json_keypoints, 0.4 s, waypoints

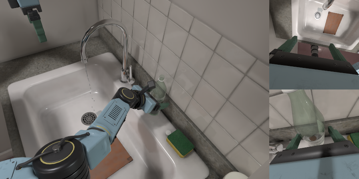R 744 -152 98, 86 6 -51, 8 -100 2, 92. L 409 106 371, 0 0 -100, 0 -100 0, 110. Camera 365 -490 709, 39 52 -76, 84 -53 7
{"right": {"points": [640.5, -159.4, 158.6, 739.2, -96.3, 96.9, 748.1, -208.0, 98.6]}, "left": {"points": [408.6, 105.6, 490.7, 408.8, 40.6, 370.7, 408.6, 170.6, 370.7]}}

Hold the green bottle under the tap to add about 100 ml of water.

{"right": {"points": [640.4, -159.5, 158.7, 740.7, -116.3, 97.3, 746.4, -188.2, 98.4]}, "left": {"points": [408.6, 105.6, 490.7, 408.7, 40.5, 370.7, 408.6, 170.5, 370.7]}}
